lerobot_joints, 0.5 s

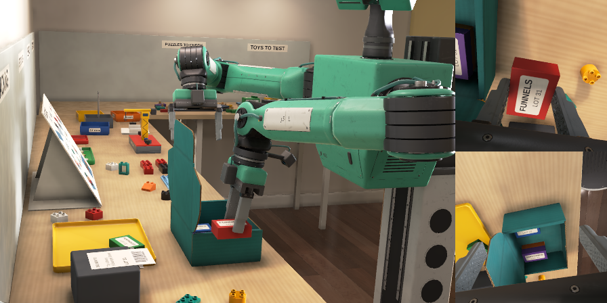R joints 89 59 -76 125 104 -81 -21, 458 -182 219, 1 36 -93, -100 2 0, 110. L joints 100 56 -104 130 80 -79 76, 472 224 120, 19 0 -98, -1 100 0, 49. Torso joints 582. Base. Camera 803 1258 495, -28 -94 -21, -96 28 4
{"right_j1.pos": 88.6, "right_j2.pos": 58.9, "right_j3.pos": -75.8, "right_j4.pos": 125.3, "right_j5.pos": 104.4, "right_j6.pos": -81.5, "right_j7.pos": -21.4, "right_grip.pos": 100, "left_j1.pos": 99.8, "left_j2.pos": 55.5, "left_j3.pos": -104.1, "left_j4.pos": 130.2, "left_j5.pos": 79.6, "left_j6.pos": -79.2, "left_j7.pos": 76.1, "left_grip.pos": 44, "t1.pos": 582.1, "forward.pos": 0.0, "left.pos": 0.0, "turn_left.pos": 0.0}

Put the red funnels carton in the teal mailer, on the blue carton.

{"right_j1.pos": 88.6, "right_j2.pos": 59.0, "right_j3.pos": -75.8, "right_j4.pos": 125.5, "right_j5.pos": 104.4, "right_j6.pos": -81.4, "right_j7.pos": -21.3, "right_grip.pos": 100, "left_j1.pos": 97.6, "left_j2.pos": 29.8, "left_j3.pos": -100.9, "left_j4.pos": 122.9, "left_j5.pos": 81.3, "left_j6.pos": -80.8, "left_j7.pos": 94.4, "left_grip.pos": 40, "t1.pos": 582.6, "forward.pos": 0.0, "left.pos": 0.1, "turn_left.pos": 0.0}
